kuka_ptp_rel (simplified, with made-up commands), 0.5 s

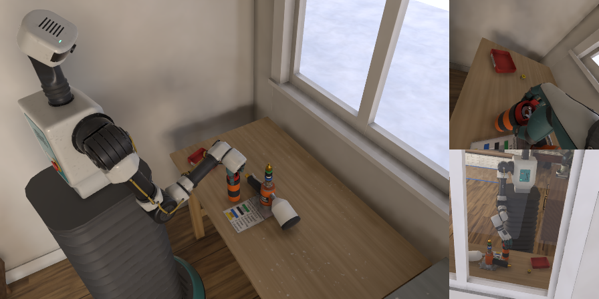R joints 11 1 95 27 -79 -44, 472 -158 140, 0 0 -100, 71 71 0, 49, tips 15 15 124, 21 78 125, 3 79 126, -13 71 122, -27 74 109. Torso joints 454. Base. Camera -225 -913 1213, 49 56 -66, 72 -69 -5

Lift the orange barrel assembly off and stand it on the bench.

PTP_REL {A1 0.02, A2 -0.09, A3 -1.98, A4 0.09, A5 1.75, A6 -0.90}
GRIP(34.0)
